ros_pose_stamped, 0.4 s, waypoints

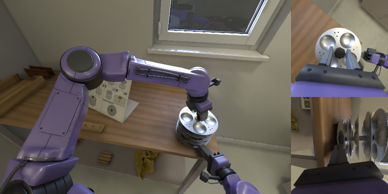R 492 -74 851, 72 61 -32, 24 21 95, 4. L 559 -15 996, 27 -28 -92, -72 -69 0, 41. Base. Head 27 41. Camera 125 38 1413, 67 34 -66, 45 -89 0
right_pose: {position: {x: 0.4920, y: -0.0735, z: 0.8514}, orientation: {x: 0.343, y: 0.737, z: 0.529, w: 0.246}}
right_gripper: {position: 0.0039}
left_pose: {position: {x: 0.5587, y: -0.0152, z: 0.9955}, orientation: {x: 0.902, y: -0.385, z: 0.182, w: 0.075}}
left_gripper: {position: 0.0413}
base: {forward: 0.0000, left: 0.0000, turn_left: 0.000}
head: {pan: 0.469, tilt: 0.722}

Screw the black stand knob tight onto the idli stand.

right_pose: {position: {x: 0.4919, y: -0.0738, z: 0.8509}, orientation: {x: 0.342, y: 0.739, z: 0.526, w: 0.245}}
right_gripper: {position: 0.0002}
left_pose: {position: {x: 0.5586, y: -0.0159, z: 0.9962}, orientation: {x: 0.925, y: -0.380, z: 0.007, w: 0.000}}
